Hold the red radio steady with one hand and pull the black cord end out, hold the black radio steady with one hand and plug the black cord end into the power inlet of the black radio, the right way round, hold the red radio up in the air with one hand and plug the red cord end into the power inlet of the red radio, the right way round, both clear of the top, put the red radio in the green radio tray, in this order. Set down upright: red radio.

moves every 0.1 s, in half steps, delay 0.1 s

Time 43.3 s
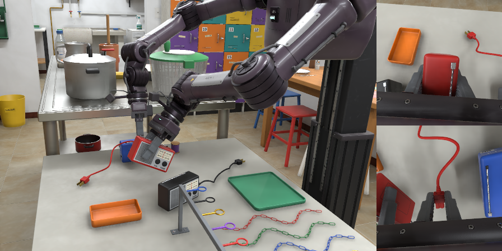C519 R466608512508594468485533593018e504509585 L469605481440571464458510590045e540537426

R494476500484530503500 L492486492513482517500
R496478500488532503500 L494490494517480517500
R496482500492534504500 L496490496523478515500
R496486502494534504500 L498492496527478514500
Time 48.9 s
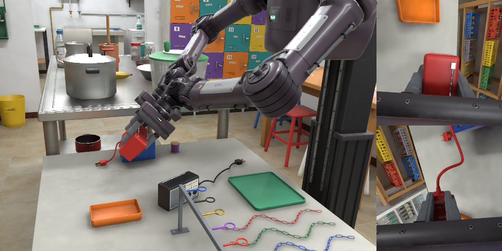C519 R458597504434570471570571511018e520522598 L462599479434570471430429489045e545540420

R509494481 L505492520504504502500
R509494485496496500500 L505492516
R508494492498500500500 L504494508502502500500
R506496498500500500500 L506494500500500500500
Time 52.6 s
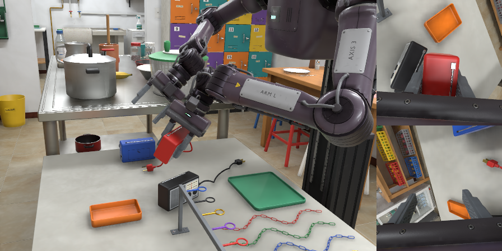C519 R469581508434569472570571511080e525515607 L492596467450586489418458540045e577550406

L529504516496506492500
L510500505
hold
hold
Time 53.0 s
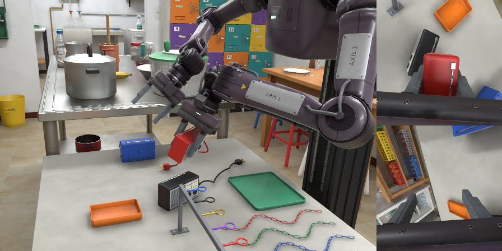C519 R469582508434569472570571511080e525515607 L499597471456589488418465546045e580554410

hold
hold
R504498498
R504498496
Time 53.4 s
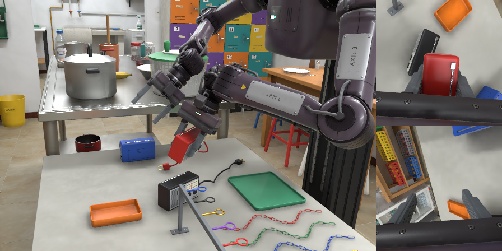C519 R469582508434569472570571511080e525515607 L499597471456589489418465546045e580554410

hold
hold
hold
B496499500
B485496500
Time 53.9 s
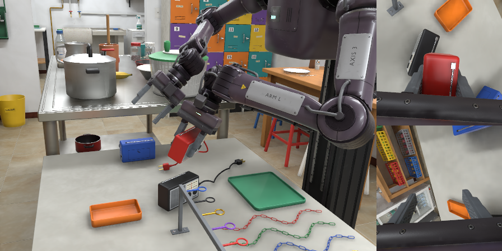C519 R469581508434569472570571511080e525515607 L499597471456589489418465546045e580554410

R506498502500500500500 B470492500
B457489500
B450488500
B450488499
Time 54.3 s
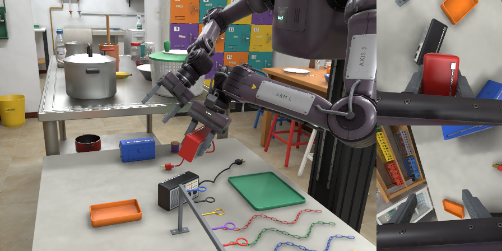C519 R476582511434570472570570511080e536515613 L506598475456589489418465546045e591554415

B456489499
B468492500
L492504494 B483496500
R494502492
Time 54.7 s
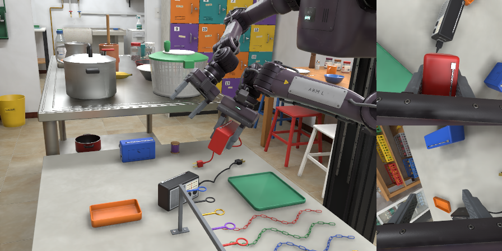C519 R499581523433569472569571510080e553515621 L529597487455589488419465546045e608554425

hold
hold
hold
hold
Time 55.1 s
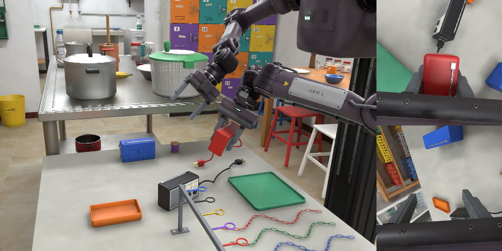C519 R497582522434570472570571511080e554515621 L527598486456589489418465546045e609554425

hold
hold
hold
hold
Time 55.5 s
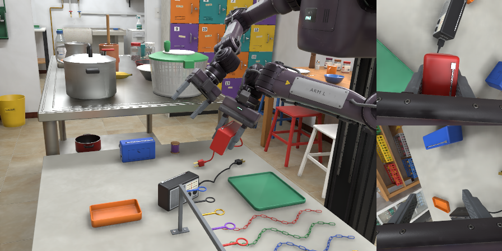C519 R499581523434569472570571511080e554515622 L529597487455589489418465546045e609554425

hold
L508498500
L522508493496504494500
L541520486491510488500
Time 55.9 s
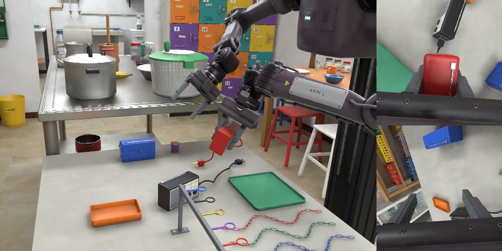C519 R498582523434569472570571511080e554515622 L528597487456589489418465546045e609553425

L563532478489514483500
L580540471485518477500
L590544471484522473500
L586542471486520473500
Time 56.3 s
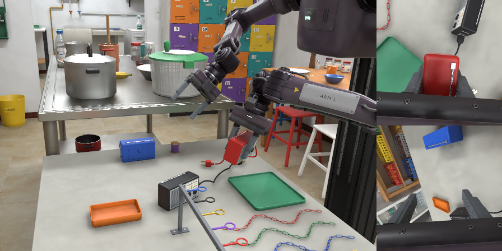C519 R498582523434569472570571511080e554515622 L541604482466593485420480557045e619555426

L571536478489516479500
L551524485493512484500
L527512490497506490500
hold
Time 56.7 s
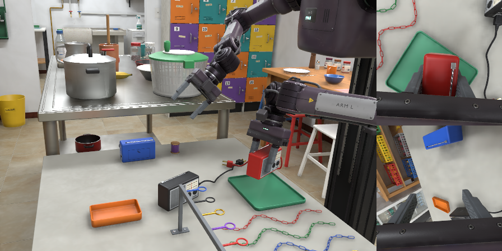C519 R499582523434569472570571511080e554515622 L557612477479596480427498568045e629556427

hold
hold
hold
L502508500
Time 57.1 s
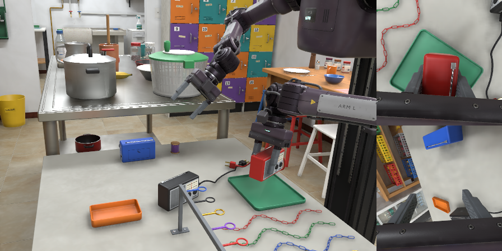C519 R498582523434569472570571511080e554515622 L558613477481596480427500568045e631556428

L500520500
L500536500
L500544502502502498500
L502540500
